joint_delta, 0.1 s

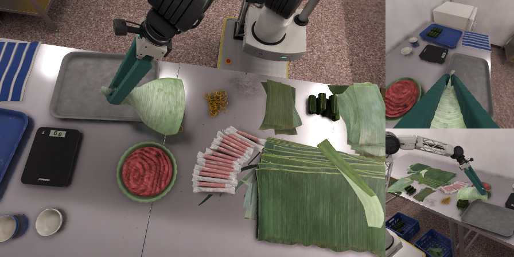R joints 32 20 95 146 -44 64, 777 -630 169, 14 -54 -83, -97 -25 0, 2. Torso joints 165. Camera 1057 -339 789, -31 -2 -95, -15 99 2

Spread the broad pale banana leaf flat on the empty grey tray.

R532512484493503492498
